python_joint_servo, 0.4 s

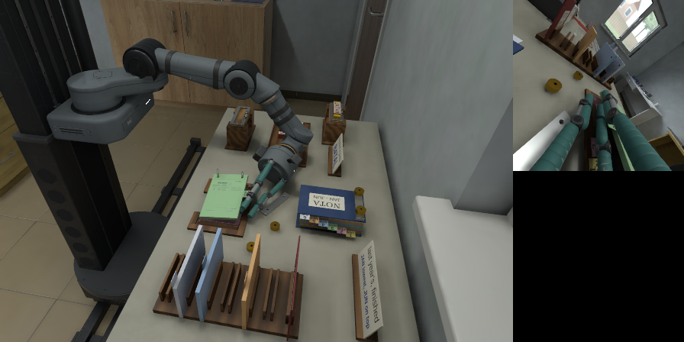R joints -31 35 88 54 -105 112 -160, 546 -216 39, -36 -91 -20, -11 -17 98, 21. Torso joints 658. Base. Camera 664 -827 655, -12 77 -62, 99 17 2
arm.servo_j([-0.545, 0.606, 1.534, 0.948, -1.832, 1.948, -2.792])
arm.gripper.move(0.021)
torso.move(0.658)
base.move(0.000, 0.000, 0.000)

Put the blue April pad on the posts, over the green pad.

arm.servo_j([-0.611, 0.718, 1.340, 1.023, -1.780, 1.798, -2.750])
torso.move(0.659)
